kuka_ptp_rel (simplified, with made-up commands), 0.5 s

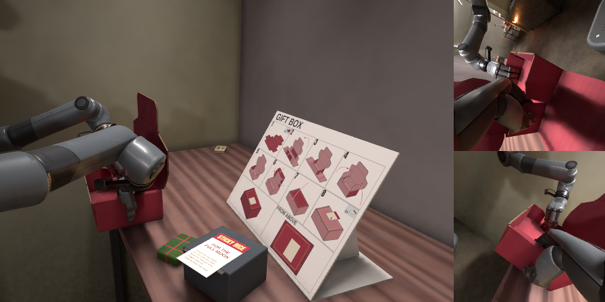R joints 47 51 -52 91 102 -58 -54, 571 -96 30, 1 12 -99, 5 99 12, 7, tips 16 37 120, 25 61 124, 6 61 124, -14 61 121. L joints 27 24 -11 92 66 -82 -93, 620 137 43, 47 -15 -87, 30 95 0, 0, tips 15 -38 123, 24 -54 125, 6 -50 124, -12 -46 120. Torso joints 610. Base. Camera 402 -857 429, 49 82 -29, 86 -51 2

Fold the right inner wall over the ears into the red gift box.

R: PTP_REL {A1 -0.44, A2 0.40, A3 0.37, A4 -0.46, A5 2.67, A6 0.99, A7 -2.53}
R: GRIP(0.0)
R: SET_thumb({thumb_x 1.3, thumb_y -0.5, thumb_z 0.7})
R: SET_index({index_x 0.0, index_y -1.1, index_z -0.6})
R: SET_middle({middle_x 0.0, middle_y -0.9, middle_z 0.0})
L: SET_index({index_x 1.0, index_y -0.7, index_z 0.7})
L: SET_ring({ring_x 0.0, ring_y 1.1, ring_z -1.2})
